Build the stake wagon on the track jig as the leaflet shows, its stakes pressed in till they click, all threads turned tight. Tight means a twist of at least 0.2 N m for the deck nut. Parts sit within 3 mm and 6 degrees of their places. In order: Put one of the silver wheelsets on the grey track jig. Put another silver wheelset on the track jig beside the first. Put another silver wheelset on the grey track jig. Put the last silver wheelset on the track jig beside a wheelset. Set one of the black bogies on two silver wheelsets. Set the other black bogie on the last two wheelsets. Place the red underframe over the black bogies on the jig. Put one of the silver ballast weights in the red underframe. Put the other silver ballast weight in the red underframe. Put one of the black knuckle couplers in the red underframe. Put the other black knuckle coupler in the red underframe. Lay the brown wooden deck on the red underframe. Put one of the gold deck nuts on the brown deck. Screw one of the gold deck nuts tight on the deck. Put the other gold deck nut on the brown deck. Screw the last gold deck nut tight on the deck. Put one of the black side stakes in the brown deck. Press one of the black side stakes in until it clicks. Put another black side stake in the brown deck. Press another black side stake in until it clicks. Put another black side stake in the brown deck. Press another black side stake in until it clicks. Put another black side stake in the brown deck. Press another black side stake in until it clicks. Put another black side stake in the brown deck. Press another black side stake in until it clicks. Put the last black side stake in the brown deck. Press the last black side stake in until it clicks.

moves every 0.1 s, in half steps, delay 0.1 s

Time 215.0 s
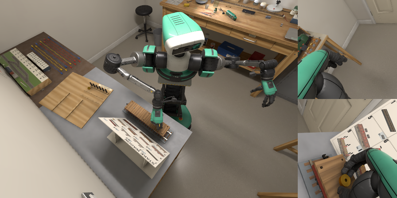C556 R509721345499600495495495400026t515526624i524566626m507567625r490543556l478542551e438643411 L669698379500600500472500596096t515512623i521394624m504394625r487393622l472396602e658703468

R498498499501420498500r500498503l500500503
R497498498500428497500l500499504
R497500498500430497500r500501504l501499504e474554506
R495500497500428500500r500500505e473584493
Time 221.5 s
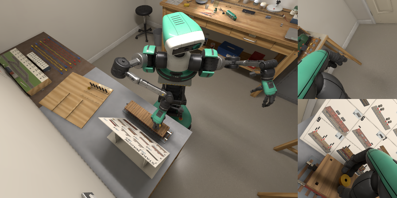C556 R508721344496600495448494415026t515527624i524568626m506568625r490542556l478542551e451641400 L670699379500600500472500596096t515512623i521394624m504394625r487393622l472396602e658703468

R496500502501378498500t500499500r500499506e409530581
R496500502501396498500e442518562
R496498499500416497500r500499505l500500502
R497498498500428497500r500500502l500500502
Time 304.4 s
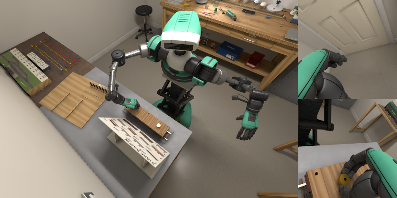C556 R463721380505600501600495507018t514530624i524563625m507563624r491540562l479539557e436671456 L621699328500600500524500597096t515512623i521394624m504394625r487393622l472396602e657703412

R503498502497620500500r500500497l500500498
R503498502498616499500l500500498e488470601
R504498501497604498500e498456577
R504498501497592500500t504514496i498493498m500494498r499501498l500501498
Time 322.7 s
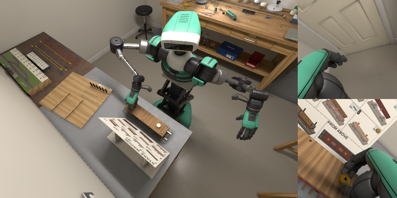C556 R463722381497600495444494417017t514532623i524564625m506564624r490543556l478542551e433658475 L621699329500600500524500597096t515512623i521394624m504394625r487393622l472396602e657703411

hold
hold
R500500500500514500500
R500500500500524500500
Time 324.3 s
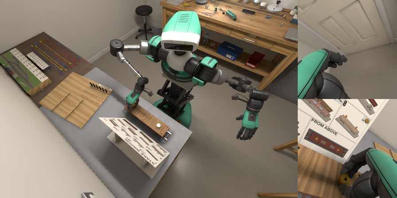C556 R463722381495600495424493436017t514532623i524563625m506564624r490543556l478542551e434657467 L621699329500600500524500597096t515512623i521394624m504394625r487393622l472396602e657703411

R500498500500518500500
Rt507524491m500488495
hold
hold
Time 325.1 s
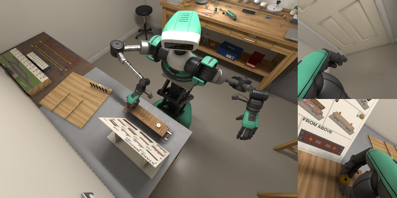C556 R463722381495600497415494447017t513532623i524563625m506564624r490543556l478542551e436656462 L622699329500600500524500597096t515512623i521394624m504394625r487393622l472396602e657702412

hold
R499500502500506500500
R497500500500510500500
hold
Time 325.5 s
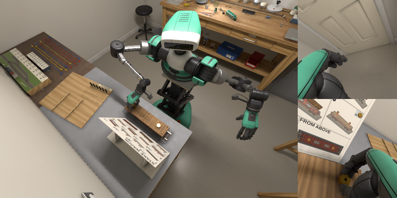C556 R463722381495600497413494450017t513531623i524563625m506564624r490543556l478542551e436656461 L621698329500600500524500597096t515512623i521394624m504394625r487393622l472396602e657702412

R499498502500504500500t509524491i498487496
hold
R499500502500502500500
hold
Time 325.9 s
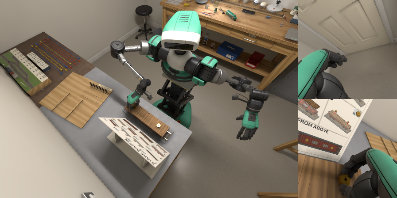C556 R463722381495600497412494453017t514531623i524563625m506564624r490543556l478542551e436656461 L621699329500600500524500597096t515512623i521394624m504394625r487393622l472396602e657702412

R499500502500504500500
R499500502500508500500
R499500502500510500500
Rt509523492m499489496
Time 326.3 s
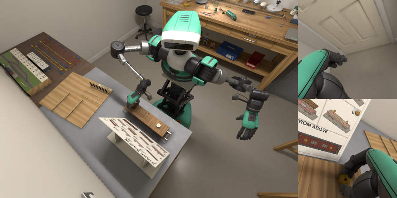C556 R463722381495600497410494456017t514531623i524563625m506564624r490543556l478542551e437656460 L622699329500600500524500597096t515512623i521394624m504394625r487393622l472396602e657702412

hold
hold
R499500502500506500500
R499500502500510500500t509522492i497488496
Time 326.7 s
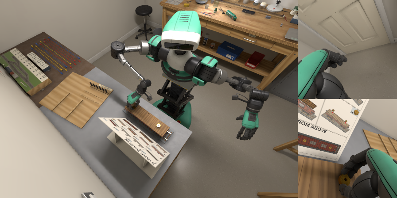C556 R463722381495600497410494457017t514531624i524563625m506564625r490543556l478542551e437656459 L622699329500600500524500597096t515512623i521394624m504394625r487393622l472396602e657702412

Rt509521492i497489496m500490496
hold
R499500502500502500500
hold
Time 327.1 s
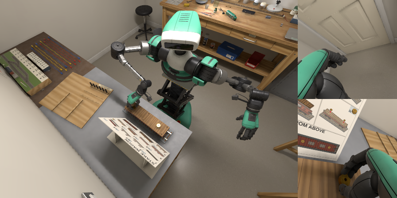C556 R463722381495600498408494461017t514531624i524563625m506564625r490543556l478542551e437656458 L622699328500600500524500597096t515512623i521394624m504394625r487393622l472396602e657702412

hold
R499500502500514500500t508523492i498488496
R499500502500524500500
R499500502500522500500e509498480
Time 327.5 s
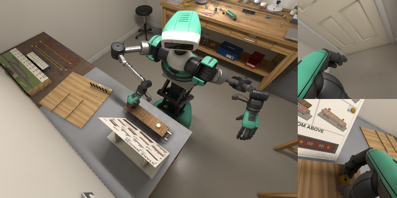C556 R463722381495600498406494466017t515531624i524563625m506564625r490543556l478542551e438656457 L622699329500600500524500597096t515512623i521394624m504394625r487393622l472396602e657702412

hold
hold
Rt509522492i497489496
hold
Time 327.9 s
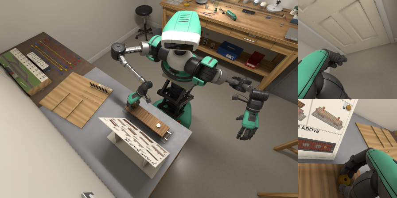C556 R463722381495600498404494472017t514531624i524563625m506564625r490543556l478542551e439656455 L622699329500600500524500597096t515512623i521394624m504394625r487393622l472396602e657703412

R499500502500506500500
R499500502500516500500
R500500500500520500500
hold
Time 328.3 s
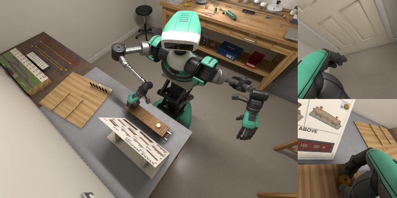C556 R463722381494600498403494477018t514531624i524563625m506564625r490543556l478542551e439656454 L622699329500600500524500597096t515512623i521394624m504394625r487393622l472396602e657703412

R499500502
Rt502522492m500488495
Rt500523491i498489497
hold
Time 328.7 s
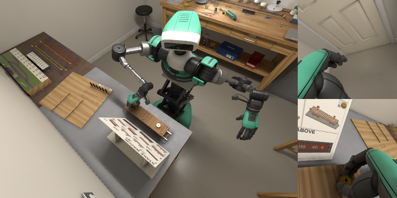C556 R463722381494600498402494481016t520532624i523562624m506564625r490543556l478542551e440657453 L622699328500600500524500597096t515512623i521394624m504394625r487393622l472396602e657703412

Rt500523491
Rt499522491i499490496
Rt499513496i499494498m499493497
R499500504500496500500t500501500i500499500m500499500
R501500506500484500500t500499500i499501500m500501500
R501500506500466500500t500499500i499502500m501502500
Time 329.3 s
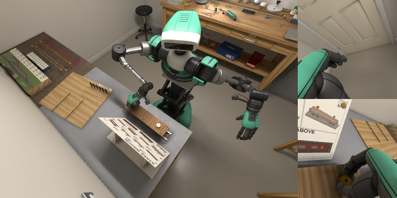C556 R463722381494600498402494480017t520531624i523562625m506564625r490543556l478542551e440657453 L622699328500600500524500597096t515512623i521394624m504394625r487393622l472396602e657703412

R499500504500442500500t500499500i499502500m500502500e477496557
R499498504500414500500t500498500i500502500m500503500
R499498504500392500500m500502500e467506614
R499498504500382500500m500500499
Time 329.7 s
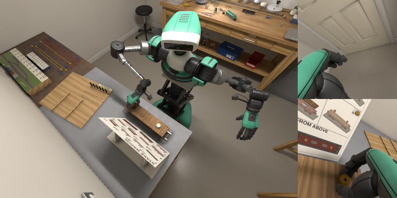C556 R463722381495600497415494447023t520528624i523566625m507567625r490543556l478542551e436656463 L622699329500600500524500597096t515512623i521394624m504394625r487393622l472396602e657703411

R500498503499392502500m500499500
R499498502497414500500i500499499e490514574
R500496500497444500500
R501496498498472499500
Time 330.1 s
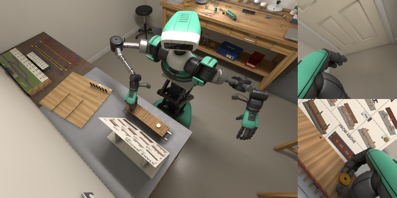C556 R463722382498600495470495405025t520528624i523567625m507567625r490543556l478542551e432659482 L621698329500600500524500597096t515512623i521394624m504394625r487393622l472396602e657703412

R501498498498490499500
Ri499498500
hold
Ri500499500
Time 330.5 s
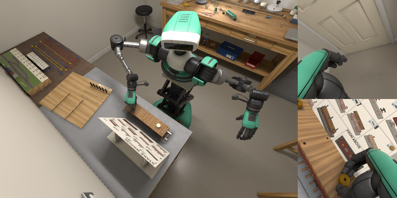C556 R463722381499600494482494402024t520528624i523566625m507567625r490543556l478542551e431659485 L622699329500600500524500597096t515512623i521394624m504394625r487393622l472396602e657703411

hold
R500500503
R500502503
hold
hold
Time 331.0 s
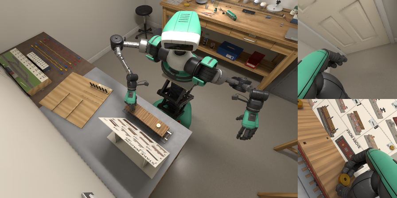C556 R463722381499600494482494402024t520528624i523566625m507567625r490543556l478542551e431660485 L621699329500600500524500597096t515512623i521394624m504394625r487393622l472396602e657703411

hold
Rt495503500i501501500m500496500r500498510l501497509
Ri501502500
Rm500498500
R500498500500502500500t499503499i500499500m499498499
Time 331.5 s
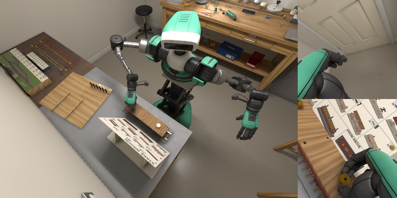C556 R463722381499600494482494402022t516529624i524568625m507566625r490540565l479539559e431660485 L621699329500600500524500597096t515512623i521394624m504394625r487393622l472396602e657703411

Rt501514496i499492499m499492497r500500498l500501498
R500500500500506500500t503525490i498487496m499487494r500500497l501500497
R500498500500516500500t503526490i498488496m500486494l501500497
R500498497500528500500t503523491i498490497m500488495r500500497l501500497
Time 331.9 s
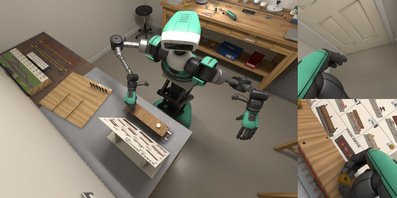C556 R463722381499600494479494402018t515532623i524565625m506564625r490541563l479539557e431660485 L621698329500600500524500597096t515512623i521394624m504394625r487393622l472396602e657703411

R500498497500534500500t504526489i498488496m499486494
R500498497500532500500t506530487i498487496m499484493r500500497l500500498
R498498499500522500500t508531485i498486495m499483492r499500497l500500498
R501498498t508531486i498485495m500485493l500500498
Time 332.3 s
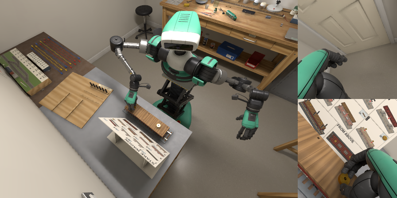C556 R463722381498600495459494409016t513533623i524565625m506563624r491540560l479539554e432659481 L621698329500600500524500597096t515512623i521394624m504394625r487393622l472396602e657703411

Rr500501497l500501498
hold
hold
R506498499500514500500t509529487m499486494r499501499l500501499
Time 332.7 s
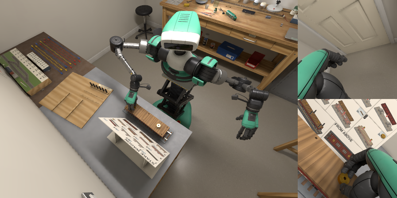C556 R463722381498600495457494410016t514533623i525565625m507563624r490541557l479540552e432659479 L621698329500600500524500597096t515512623i521394624m504394625r487393622l472396602e657703411

R506498499500524500500
R506498499500520500500
R504498498500510500500t510528487i497486495r500502499l500501499
R503498500e503492492
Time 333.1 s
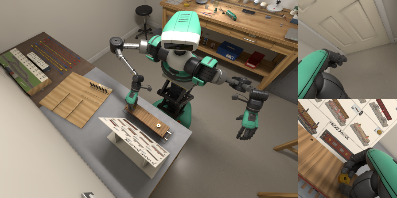C556 R463722381497600495447494415016t516533623i525564625m506564625r490542556l478541551e432659476 L621699329500600500524500597096t515512623i521394624m504394625r487393622l472396602e657703411

Rt507528488i497487496m499486494
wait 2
Rt503514495i498493498m500493497
Rt500499500i501500500m501500500
Ri500501500m500501500
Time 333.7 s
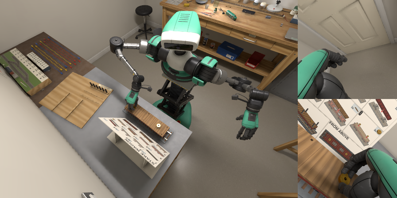C556 R463722381497600495447494415017t517533623i524565625m506564625r490543556l478542550e432658476 L621698329500600500524500597096t515512623i521394624m504394625r487393622l472396602e657703412

Rt500499500i500502500m500501500
Rt500499500i500502500m500501500
Rt501498500i500503500m500502500
Rt500493500i500504500m500505499r500498504l500499503
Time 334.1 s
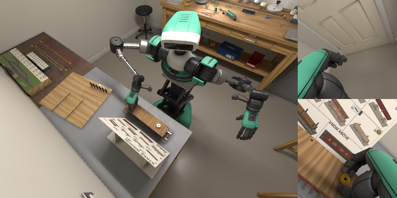C556 R463722381497600495447494416022t516530624i525567625m506567626r490543556l478542550e432658476 L621698329500600500524500597096t515512623i521394624m504394625r487393622l472396602e657703412

Rt499494500m501505499r500499503
Ri499501500m501502500r500498506l501498506
Rt499499501r500499504l501499503
R500496500r500500504
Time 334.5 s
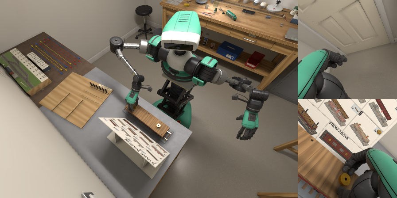C556 R463722381497600495447494416032t516524624i524571625m507571625r490541561l478540555e432658476 L621699329500600500524500597096t515512623i521394624m504394625r487393622l472396602e657703412

R500486500r500500502l500500502
R500476500r500500502
R500470500r500500502
R500476500r500500502l500500502
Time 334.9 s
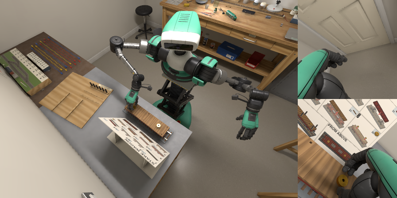C556 R463719381497600495447494416032t516524625i524570625m507570625r490541564l478540558e433657476 L621699329500600500524500597096t515512623i521394624m504394625r487393622l472396602e657703412

R500486500r500499501
Rr500499501l501500501
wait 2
Rt499498500i500502501m499499500
Rt499491501i499510502m499492496
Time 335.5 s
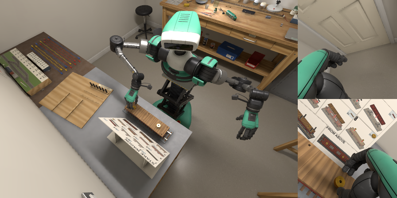C556 R463716381497600495447494416032t516524625i524571625m507570625r490540566l479540559e433656477 L621699329500600500524500597096t515512623i521394624m504394625r487393622l472396602e657703412

Rt499479502i496522502m498481479
Rt500471499i495528499m500475461
Rt500474497i494523497m501484460
Ri495512497m501496477
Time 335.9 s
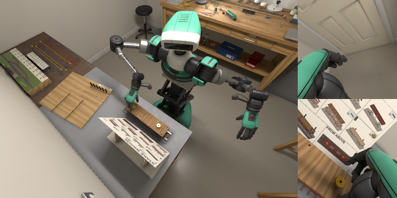C556 R463716381497600495447494416053t514503626i520594627m505549602r490540566l479540559e433656477 L621699329500600500524500597096t515512623i521394624m504394625r487393622l472396602e657703412

Rm500498491
Rm500500495
hold
hold
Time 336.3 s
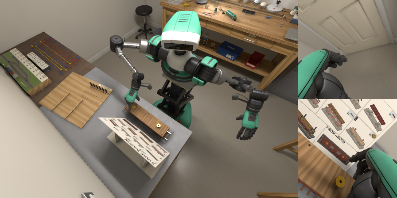C556 R464716381497600495447494416071t515488623i515605624m506543577r490540566l479540559e433656477 L621699329500600500524500597096t515512623i521394624m504394625r487393622l472396602e657703412

R486500510t501507502i500492502m500500499
R471500521t501513502i500487502
R446500535500498500500t500516501i499484501e494514564
R428500547501498498500t500511500i500489500e497516584
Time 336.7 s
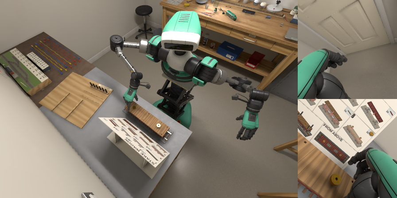C556 R460716383497600495447494416057t515497625i515594626m506544574r490540566l479540559e432657480 L622699328500600500524500597096t515512623i521394624m504394625r487393622l472396602e657703411

R409498561501498498500t500509500i500490500e503524604
R399500568t500511500i500489500e510534607
R392500571t500512500i500489500e517538607
R392500571503498500500t500510500i500489500
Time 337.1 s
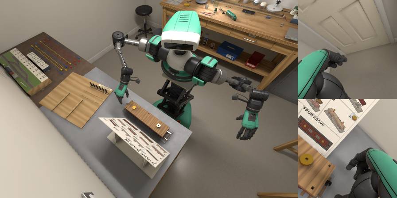C556 R442716395498600495448495415035t515512625i515579626m506544574r490540566l479540559e433661499 L621699329500600500524500597096t515512623i521394624m504394625r487393622l472396602e657703412

R393500572t500509500i500487500
R392500571t500509500i500494500
R392502571501498498500t500510500i500494500
R392500571t500508498i501489497m500500499r500500499
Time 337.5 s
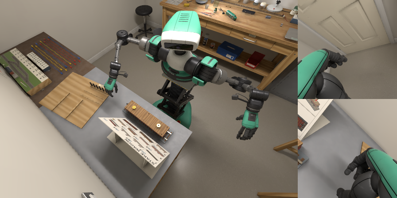C556 R423716407499600496449496414019t515522625i515568626m506544574r490540566l479540559e437669516 L621698329500600500524500597096t515512623i521394624m504394625r487393622l472396602e657703412

R392500571503498500500t500501500i500497500m500500501r499500500
R392500571502498501500t500501500m500500501r500500501
R395500570502498501500i499504501r500500501
R393500572503498500500
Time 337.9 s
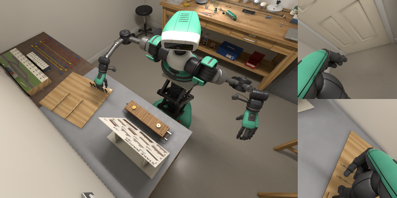C556 R398716423500600497450497413011t515528624i515564626m506544574r490540566l479540559e442673524 L621698329500600500524500597096t515512623i521394624m504394625r487393622l472396602e657703412

R392498571
R392502571503498500500
R393504569
R399512568502498501500
